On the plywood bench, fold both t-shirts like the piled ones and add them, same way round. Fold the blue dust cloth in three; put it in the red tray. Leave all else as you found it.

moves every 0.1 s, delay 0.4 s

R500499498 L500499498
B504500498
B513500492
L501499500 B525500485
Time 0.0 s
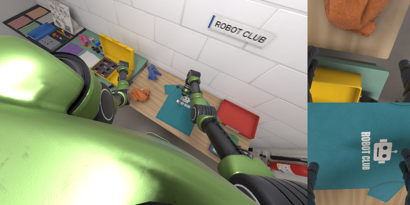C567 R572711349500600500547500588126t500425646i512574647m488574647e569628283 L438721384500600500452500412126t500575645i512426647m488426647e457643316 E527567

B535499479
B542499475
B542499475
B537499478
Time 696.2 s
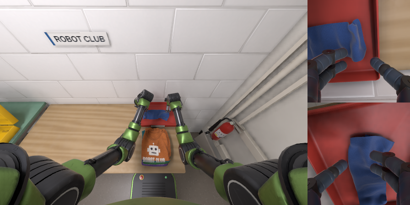C552 R538694381491600500491499400036t500473645i512526647m488526646e555652279 L483689377509599512405504532036t500527645i512474647m488474647e466649285 E500552

R494499503 L508506508501542501500
R494499503 L508507508502542501500
R494499503 L509508508502542500500
R494499502 L508507507502538500500
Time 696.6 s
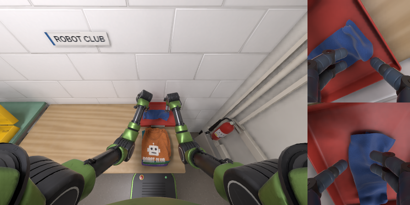C552 R537694382491600500491499400036t500473645i512526647m488526646e554651280 L486690380509600503435504576036t500527645i512474647m488474647e465649285 E500552

R495499502 L507505506502531500500
L504503504502520500500
L502501502502511499500
hold
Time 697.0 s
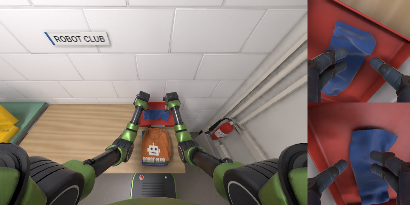C552 R535694383491600500491499400036t500473645i512526647m488526646e553651281 L489693383508600500478502597036t500527645i512474647m488474647e463650284 E500552

hold
hold
Rt500501500i500499500m500499500 Lt500499500i500502500m500501500
R501501499500502499500t500502500i500498500 L498501500500500501500t500498500m500502500
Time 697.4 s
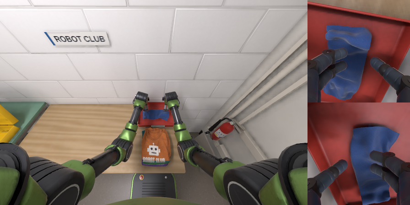C552 R534694384491600500491499400036t500473645i512526647m488526646e553650282 L490694384508600500495501600036t500527645i512474647m488474647e462650284 E500552

R502503500500504498500t500507498i500494499m500495499 L496503501500500502500t500493498i500506498m500506498
R503505501500506497500t500502500i500498500m500499500 L493505503500500503500t500498500i500502500m500502500
R503507501500508496500t500507498i500494499m500494499 L492507504500499504500t500493498i500507498m500506498
R503508501500508496500t500499501i500500501m500499500 L491509504500499504500t500500501i500500501m500501501
R503509501500508496500t500504499i500496499m500497499 L491510504500499504500t500496499i500503499m500503499
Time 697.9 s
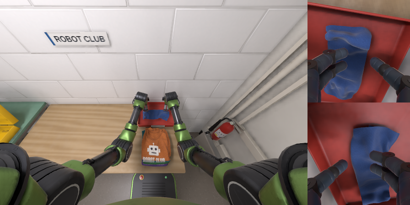C552 R534694384492600500490499401033t500474645i512525647m488525646e553650282 L490694384508600500496500600034t500526645i512475647m488475647e462650284 E500552

R503511501500507496500t500498501i500502500m500501501 L491511504500500504500t500502501i500498501m500499501
R503512501500507496500t500498501 L492511504500500504500t500502501
R503513500 L494512503
R502514500500503498500 L495513501
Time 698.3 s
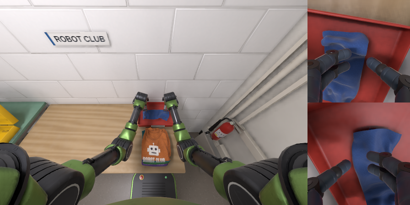C552 R535696384495600500482499402024t500479644i512520646m488521646e552650282 L488696386505600500495500600024t500521644i512480646m488479646e462649285 E500552

R501515499 L496514500
R501515499 L497515500
R501515499 L498515500
R501514499 L499514500
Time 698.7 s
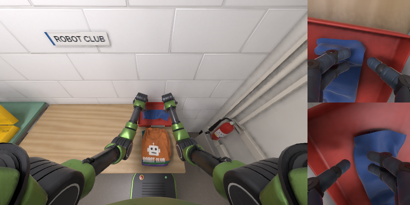C552 R537701385499600500475500403028t500477645i512522646m488522647e551649283 L485701387500600500495500600027t500523645i512479647m488478646e462649286 E500552

R500512499 L500512499
R500509499 L500509499
hold
Lm500499500
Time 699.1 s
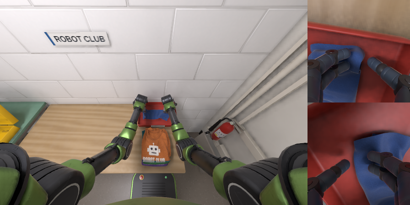C552 R537705385500600500474500403028t500477646i512522646m488522647e551649283 L484705388500600500495500600027t500523645i512479647m488478647e462649286 E500552

hold
hold
hold
L500500499
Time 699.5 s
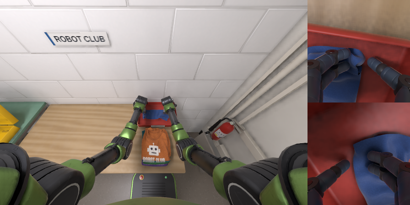C552 R537709385500600500474500403028t500477646i512522646m488522647e551649283 L484709388500600500495500600027t500523645i512479647m488479646e462648286 E500552

R500500499
L500501499m500498501
R500501499
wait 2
R500500499
R500501499
L500501499
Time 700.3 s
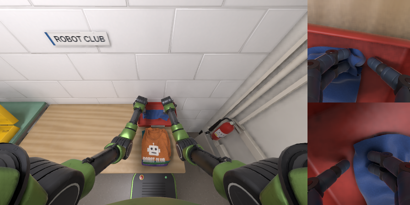C552 R537709385500600500474500403028t500477646i512522646m488522647e551649283 L484709388500600500495500600027t500523645i512479647m488478646e462648287 E500552

Lm500498501
hold
Ri500500501
hold
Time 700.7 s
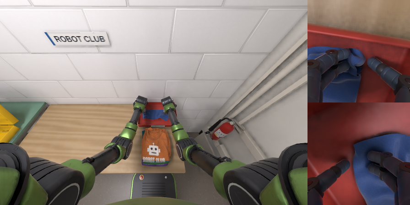C552 R537710385500600500474500403028t500477646i512522646m488522647e551649283 L484709388500600500495500600027t500523645i512479647m488478646e462648287 E500552

hold
hold
hold
R500501499 Lm500498502
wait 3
R500501500
Ri500501500 Lm500497500
hold
R500501499
hold
hold
Rt500505500i500495500m500495500 L500501498t500495500i500505500m500504500
R500501497 L500501497
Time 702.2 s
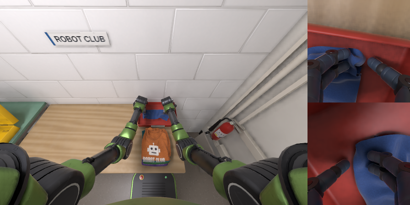C552 R537710385500600500474500403028t500477646i512522646m488522647e551649284 L484709388500600500495500600027t500523645i512479647m488478646e462648287 E500552

R499501496t500505500m500495500 L500501496t500495500i500505500m500505500
R499501496t500505500i500495500m500494500 L500501496t500495500i500505500m500504500
R499501496t500505500i500495500m500495500 L500501496t500495500i500505500m500504500
R499500496t500505500m500495500 L500501496t500495500i500505500m500504501
R499501496t500505500i500495500m500494500 L500501495t500495500i500505500m500504501
R499501496t500505500i500495500m500494500 L500501495t500495500i500505500m500504501
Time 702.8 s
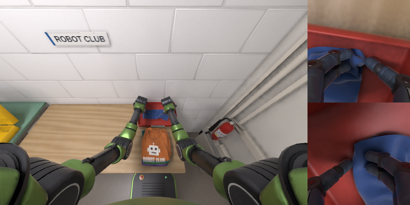C552 R537710385500600500474500403019t500482646i512518646m488518647e551650283 L484709387500600500495500600018t500518645i512483647m488482646e462649286 E500552

R499501496t500505500i500495500m500494500 L500501495t500495500i500505500m500505500
R499501496t500505500i500495500m500494500 L500501495t500495500i500506500m500505500
Rt500506500i500495500m500494500 L500502496t500494500i500506500m500505500
R500500498t500506499i500495500m500494499 Lt500498499i500507499m500505500
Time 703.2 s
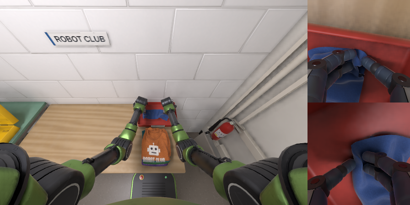C552 R537710384500600500474500403009t500487646i512514646m488513647e551650282 L484709387500600500495500600009t500513646i512488647m488485647e462649286 E500552

Rt500507499i500495500m500493499 Li500508499m500506500
R500501498t500503499i500494500m500493499 Li500508498
Ri500494499 Lt500492497i500506497m500503498
R500501499t500508497i500495498m500494498 L499501499t500485494i500510495m500508496
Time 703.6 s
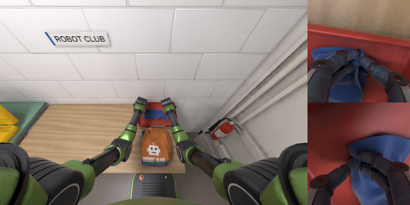C552 R536710383500600500474500403000t500493646i512508647m488507647e551651281 L484709385500600500495500600002t500510647i512492648m488490647e462650284 E500552

Rt500516493i500491495m500490495 Lt500479490i500514492m500512494
Rt500521489i500486493m500486492 L500501499t500479490i500516492m500513494
Rt500522489i500485493m500485492
Rt500521489
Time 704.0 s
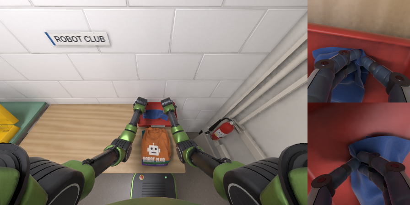C552 R536710383500600500474500403000t500492647i512506648m488505648e551651281 L484709385500600500495500600001t500512647i512495648m488492647e461650284 E500552

hold
hold
R500498498 L500498498
R501494498 L500495498
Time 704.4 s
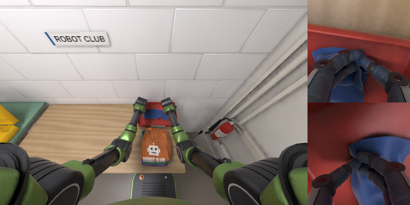C552 R536710382500600500474500403000t500494646i512505647m488505647e551651281 L484709385500600500495500600000t500509646i512495647m488493646e462650284 E500552

R502490498500498500500 L501491497
R503486498 L501488496
R503484497500497500500 L502486496500500501500
R503483497500497500500 L501485495
R503483497500497500500 L501484494
R504483496500497500500 L501484494
